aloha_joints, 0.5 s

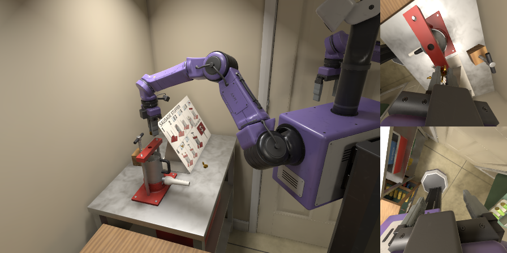R joints 155 66 68 130 1 -130 111, 300 -221 378, 0 0 -100, 0 -100 0, 94. L joints 138 4 -37 75 47 -82 88, 535 482 262, 1 0 -100, 97 25 1, 17. Torso joints 787. Base. Camera -395 618 722, 86 -28 -43, -34 -94 -6
[2.415, 0.066, -0.653, 1.314, 0.816, -1.434, 1.529, 0.18, 2.707, 1.150, 1.191, 2.260, 0.021, -2.275, 1.940, 1.00, 0.787, 0.000, 0.000, 0.000]

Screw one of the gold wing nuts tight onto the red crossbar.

[2.386, 0.051, -0.638, 1.345, 0.810, -1.371, 1.509, 0.00, 2.707, 1.149, 1.192, 2.261, 0.022, -2.274, 1.941, 1.00, 0.787, 0.000, 0.000, 0.000]
